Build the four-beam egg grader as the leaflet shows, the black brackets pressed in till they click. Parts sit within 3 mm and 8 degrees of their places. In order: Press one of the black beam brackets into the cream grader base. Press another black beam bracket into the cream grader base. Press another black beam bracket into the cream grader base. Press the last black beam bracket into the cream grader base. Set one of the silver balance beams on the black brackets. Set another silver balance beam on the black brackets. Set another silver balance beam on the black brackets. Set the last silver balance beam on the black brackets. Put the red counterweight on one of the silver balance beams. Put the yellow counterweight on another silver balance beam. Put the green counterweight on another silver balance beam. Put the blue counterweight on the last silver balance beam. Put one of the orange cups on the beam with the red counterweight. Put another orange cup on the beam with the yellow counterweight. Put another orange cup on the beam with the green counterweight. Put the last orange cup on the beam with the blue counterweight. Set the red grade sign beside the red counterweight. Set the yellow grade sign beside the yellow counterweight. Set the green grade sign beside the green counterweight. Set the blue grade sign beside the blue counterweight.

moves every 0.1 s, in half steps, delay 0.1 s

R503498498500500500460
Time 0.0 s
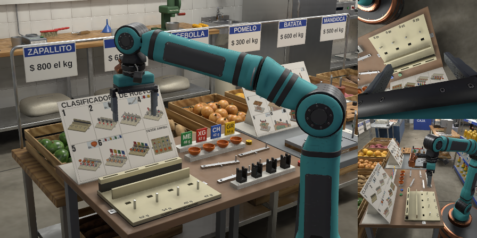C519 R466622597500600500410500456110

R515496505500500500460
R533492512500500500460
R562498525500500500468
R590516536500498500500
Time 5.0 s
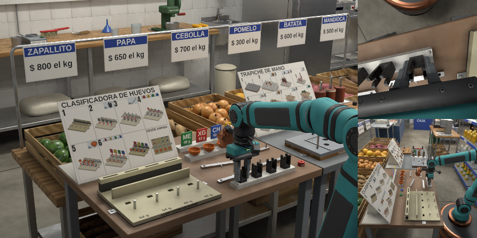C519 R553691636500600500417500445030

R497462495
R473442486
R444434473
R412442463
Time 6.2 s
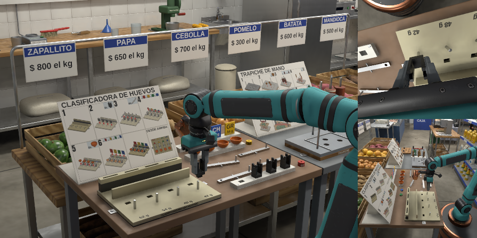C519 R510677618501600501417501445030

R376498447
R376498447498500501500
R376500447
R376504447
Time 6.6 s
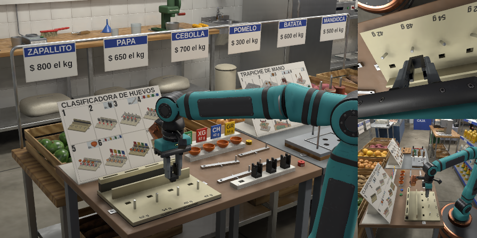C519 R488676609500600500417501444030

R377510448
R383524450
R393536455
R424544467
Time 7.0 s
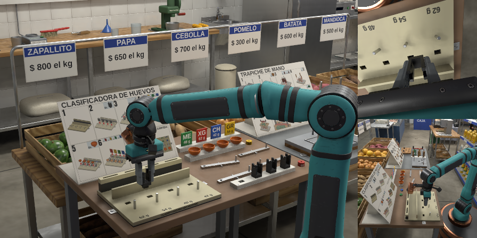C519 R467679600501600500417501444030

R455544480
R483530492
hold
hold
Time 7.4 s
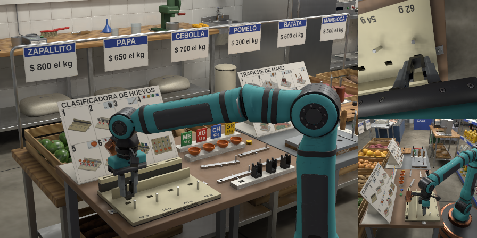C519 R459686597500600500417500444030

hold
hold
hold
R503498501
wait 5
R503506501
R503512501
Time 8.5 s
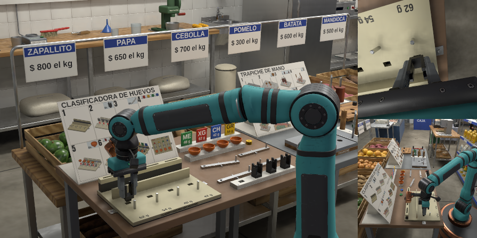C519 R459686597500600500417500444030

R503518501
R502518499
R502518499
R503522498
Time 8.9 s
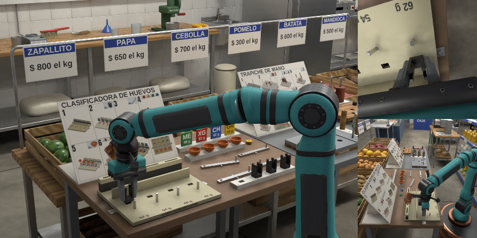C519 R459690597500600500417500445030

R503520498
R504518500
R504518500
hold
R504506500
R504496500
R504494500
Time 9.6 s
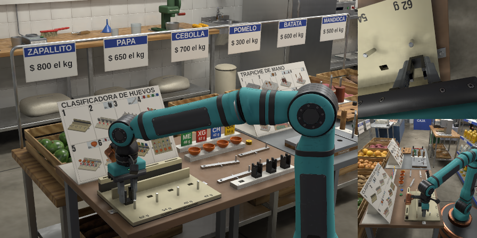C519 R458691597500600500417500444030

hold
hold
R503496498
hold
hold
hold
R502498499
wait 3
R502498499500500500516
hold
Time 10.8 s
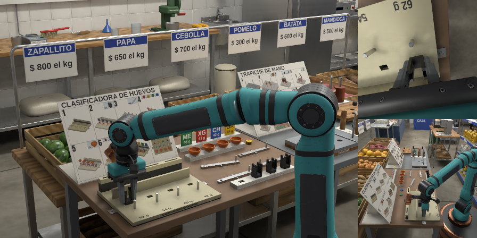C519 R458691597500600500417500444040

hold
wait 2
R504478500
R504452500
R510416501
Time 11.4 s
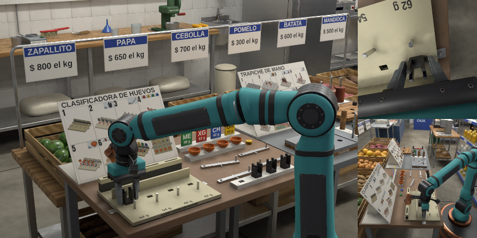C519 R458690597500600500417500444046

R516392504
R537386515
R563396527
R592422540
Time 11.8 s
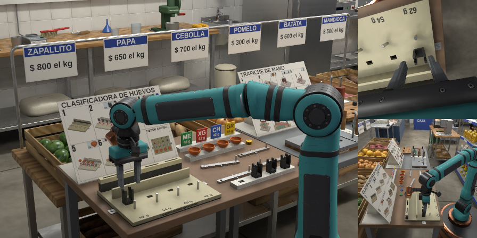C519 R462672599500600500417500444046

R611450547
R620476551
R624494553
R624504553
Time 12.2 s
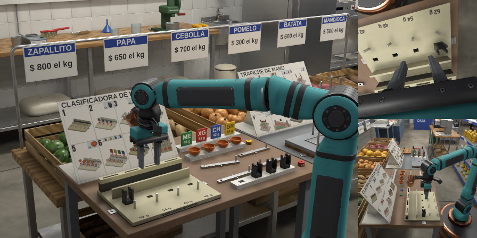C519 R481664607500600499417499445046

R625510555
R625512555
R625512555
R625510555
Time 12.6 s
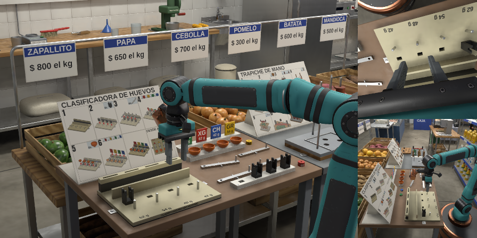C519 R502666617499600499417499445046

R624512553
R625510555
R625512555
R625512555
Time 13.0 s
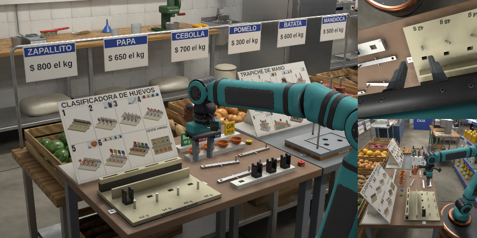C519 R523667626499600499417499445046

R624512553
R622512554503500498500
R625514555
R622520554
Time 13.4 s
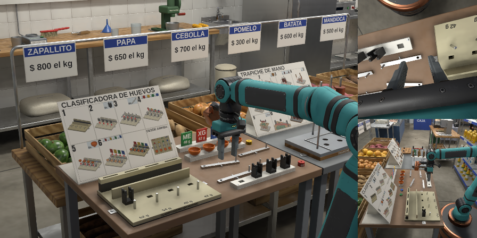C519 R545670636499600499417499445046

R618524552
R599530543
R573534531
R542528519
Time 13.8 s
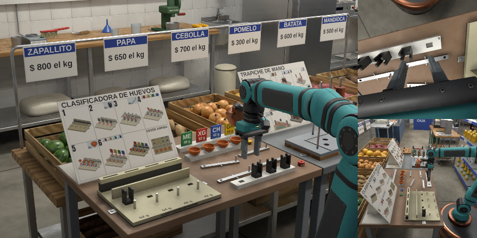C519 R564674644499600500417499445046

hold
R507504503
hold
hold
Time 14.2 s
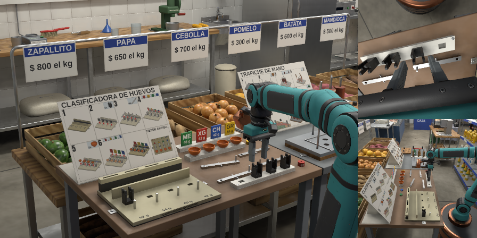C519 R568677646500600500417500445046

hold
hold
R499500498
hold
hold
R501498497
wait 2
R501500497
R501516497
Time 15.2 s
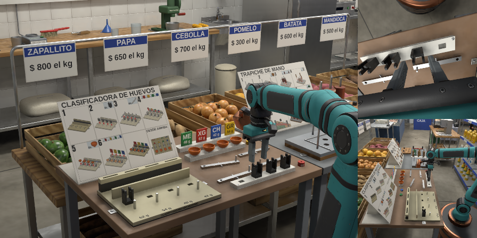C519 R567677646500600500417500445046

R500534496
R500552496
R501558497
R501554497
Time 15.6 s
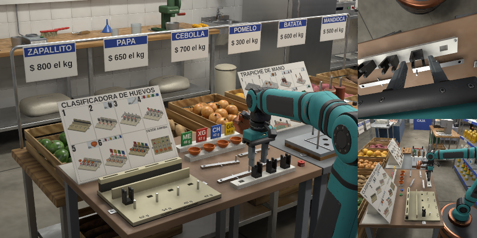C519 R567684646500600500417500445046

R502540499
R501522497
hold
hold
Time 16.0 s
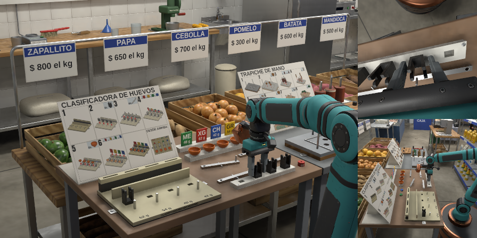C519 R567691646500600500417500445046

hold
R501498497500500500473
hold
hold
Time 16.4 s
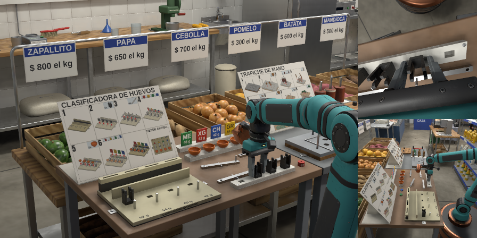C519 R567691645500600500417500445030

hold
R500496500
R500482500
R496462498
R474442488
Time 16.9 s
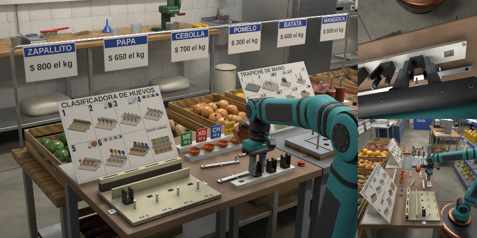C519 R567688646500600500417500445030

R445432475
R413442461
R393458455
R383478450
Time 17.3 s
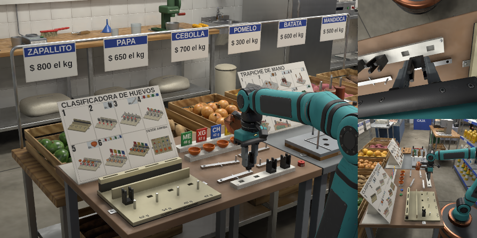C519 R555678640501600501417501445030

R378488450
R379494447
R377496448
R377496448
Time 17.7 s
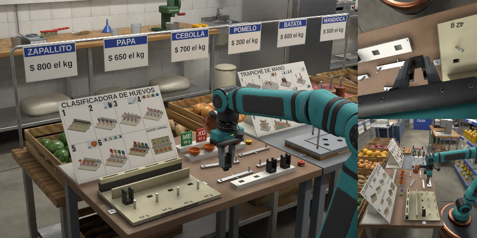C519 R533677632501600501417501444030

R377496448
R377498448
R379498447
R378498450
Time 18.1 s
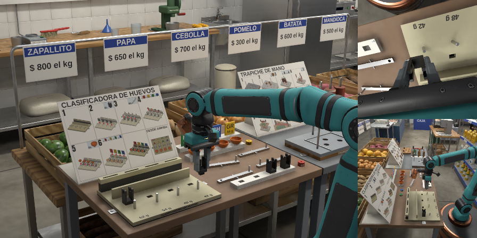C519 R512676623501600501417501445030

R380500449
R378504450
R380510449
R384524451
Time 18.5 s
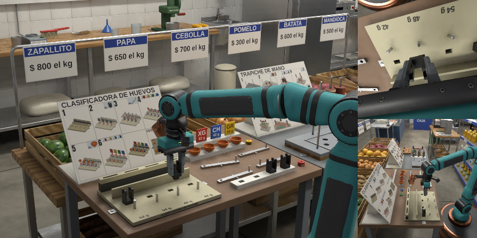C519 R491677614501600501417501444030

R396536456
R426544468
R457544479
R483530492
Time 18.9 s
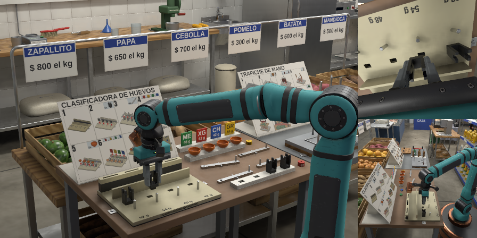C519 R476684608501600501417501444030

hold
hold
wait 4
R504496500
hold
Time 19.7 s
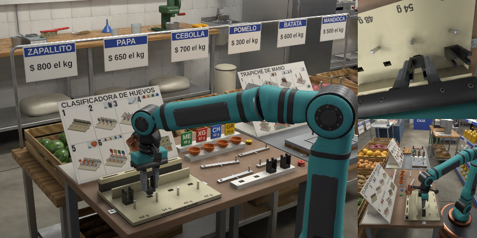C519 R475686608500600500417500445030

hold
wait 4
R502506499
R500514500
R500520500
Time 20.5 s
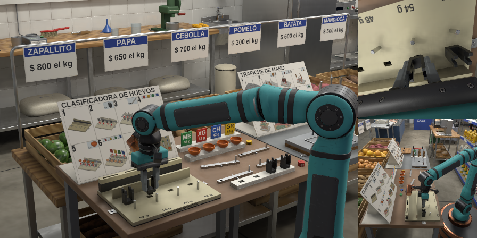C519 R475687608500600500417500445030

R502520499
R503518498
R503518498
R502516499
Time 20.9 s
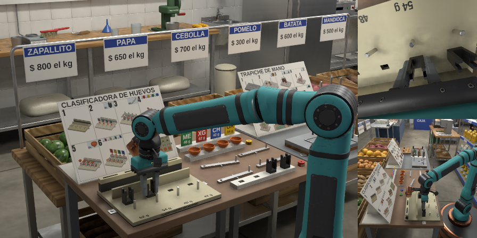C519 R475690608500600501417500445030

R502520499
hold
hold
R503506498
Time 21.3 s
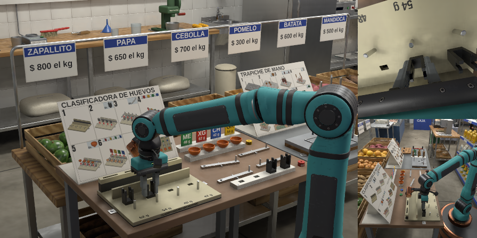C519 R475691608500600501417500445030

R503496498
R503494498
hold
hold
R503494498500500500516
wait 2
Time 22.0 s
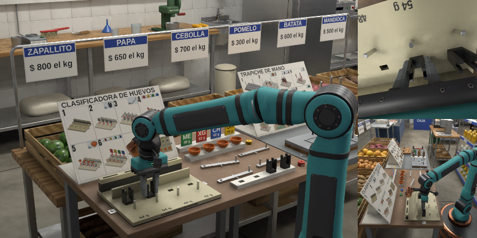C519 R475690608500600501417500445046

hold
R503492501
R503468501
R503438501
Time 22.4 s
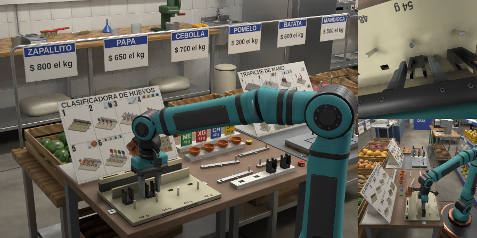C519 R475689608500600500417500445046

R511404503
R527388509
R562404525
R592436540
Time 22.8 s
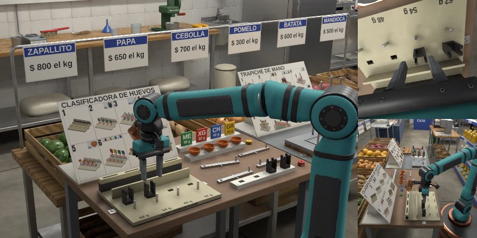C519 R479672610500600501417500445046

R618472552
R627494554
R630506556
R630510556
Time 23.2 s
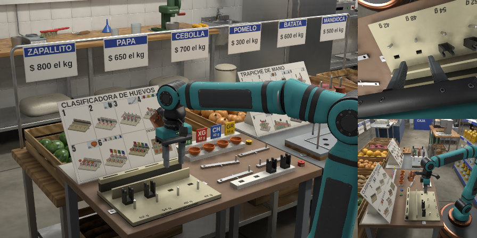C519 R500669619499600500417500445046

R630510556
R630510556
R630510556
R630512556
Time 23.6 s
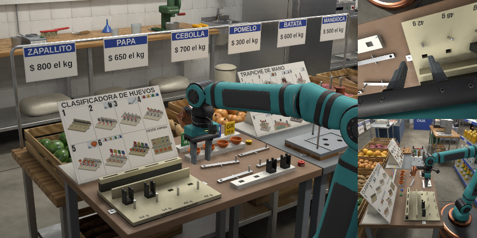C519 R522671629499600500417499445046

R630510556
R630510556
R630510556
R630512556
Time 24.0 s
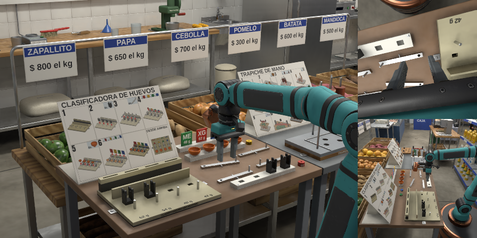C519 R545673639499600500417499445046

R632510555
R632510555
R630512556
R622512554
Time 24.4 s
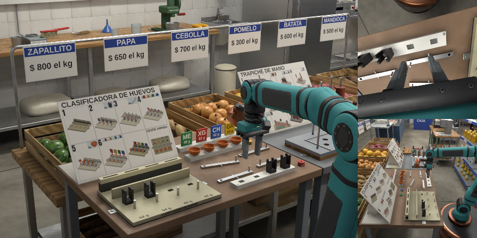C519 R567675649499600500417499445046

R601514544
R573514531
R541512517
R519506507
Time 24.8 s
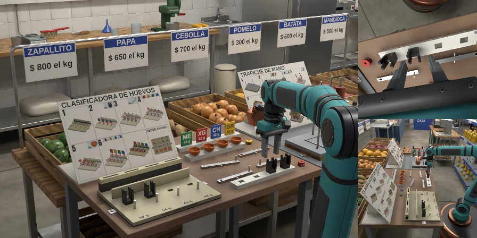C519 R581677656499600500417499445046

hold
hold
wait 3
R498498497
hold
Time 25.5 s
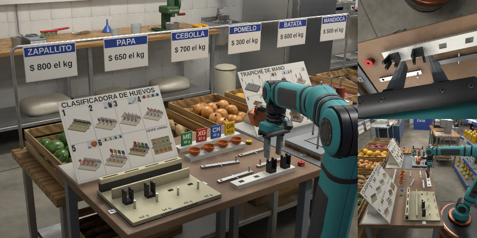C519 R582678656500600500417500445046

hold
hold
R501516497
R500536496
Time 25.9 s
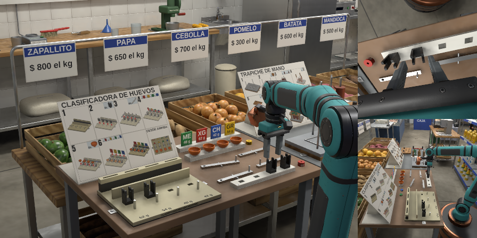C519 R582678656500600500417500445046

R500554496
R500558496
R501550497
R501540497
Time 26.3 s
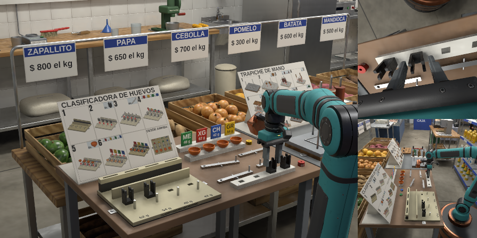C519 R582688655500600500417500445046

hold
R501510497
hold
hold
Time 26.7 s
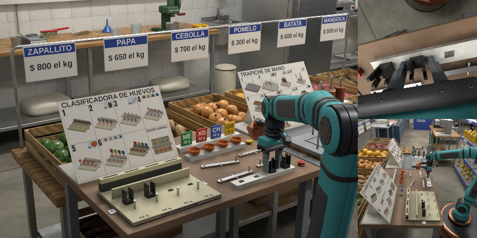C519 R582691655500600500417500445046

hold
R500498500500500500473
hold
hold
hold
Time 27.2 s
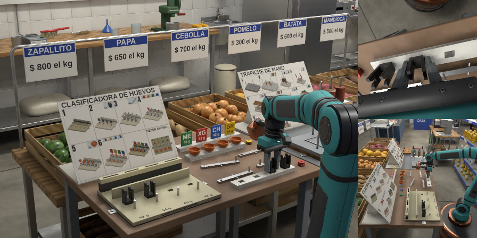C519 R582691655500600500417500445030

R501494497
R501480497
R495462496
R474442488
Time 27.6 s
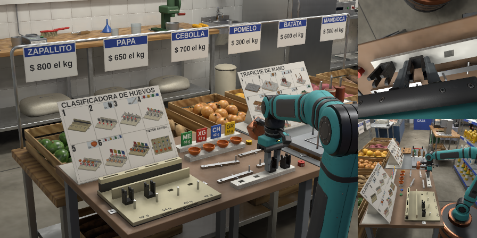C519 R582689655500600500417500445030

R446432477
R415442465
R397458457
R386478452
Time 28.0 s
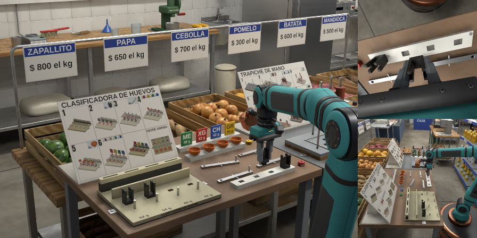C519 R569679650501600501417501445030

R381486451
R380492449
R380494449
R380496449
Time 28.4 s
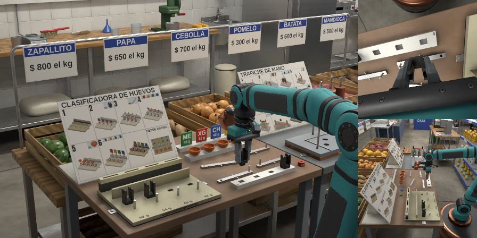C519 R549677642501600501417501445030

R381496451
R381498451
R381498451
R380498449
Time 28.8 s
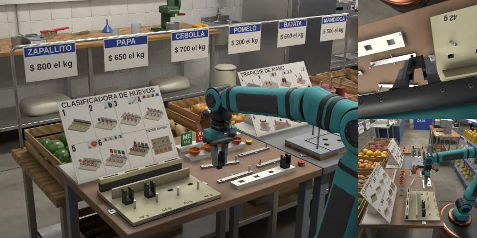C519 R528677634501600501417501444030

R380498449
R381504451
R383512450
R389524453
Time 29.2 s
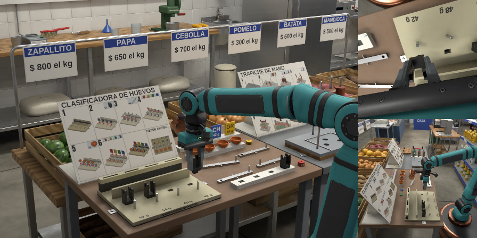C519 R507677625501600501417501444030

R400536458
R427544469
R458542481
R483530492
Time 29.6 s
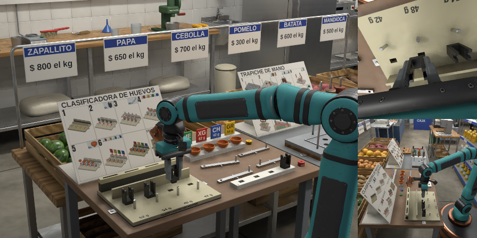C519 R493684619501600501417501444030

hold
hold
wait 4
R504496500
hold
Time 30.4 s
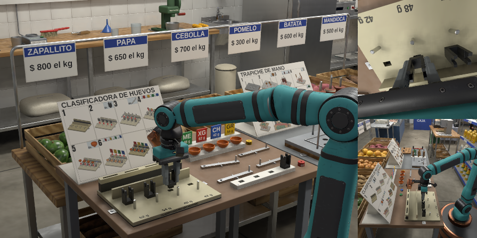C519 R492686619500600500417500445030

hold
R502498499
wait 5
R499506498
R499514498
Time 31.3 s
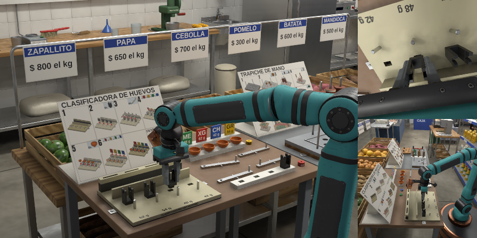C519 R492686619500600500417500445030

R499520498
R502520499
R502518499
R502520499
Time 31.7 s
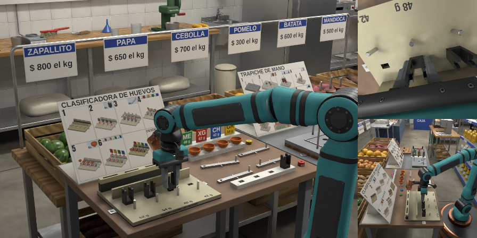C519 R492690619500600500417500445030

R502518499
R502518499
R503518498
R503516498
R503506498
R503494498
R503492498
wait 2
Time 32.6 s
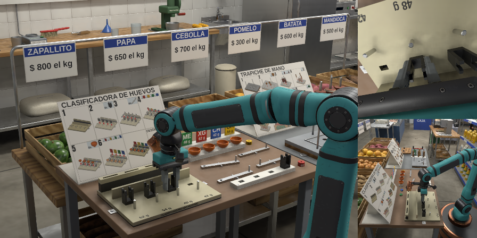C519 R492691619500600500417500445030

R503496498
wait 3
R503498498500500500516
hold
R502496499
hold
